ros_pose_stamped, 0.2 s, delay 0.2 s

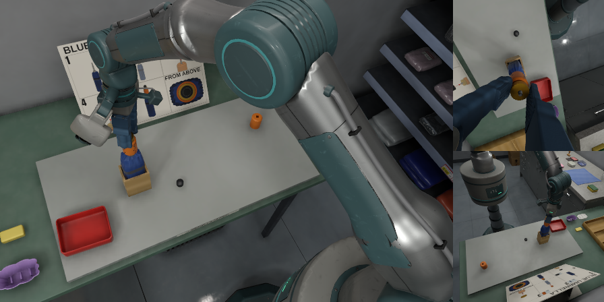R 653 104 284, -13 15 -98, -61 76 20, 29. Base. Camera 219 310 1015, 30 -43 -85, -69 -71 12
pose: {position: {x: 0.6531, y: 0.1042, z: 0.2835}, orientation: {x: 0.331, y: -0.938, z: -0.091, w: 0.037}}
gripper: {position: 0.0290}
base: {forward: 0.0000, left: 0.0000, turn_left: 0.000}

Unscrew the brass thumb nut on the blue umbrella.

pose: {position: {x: 0.6476, y: 0.0916, z: 0.2832}, orientation: {x: 0.742, y: -0.661, z: -0.069, w: 0.084}}
gripper: {position: 0.0007}
base: {forward: 0.0001, left: -0.0001, turn_left: 0.000}
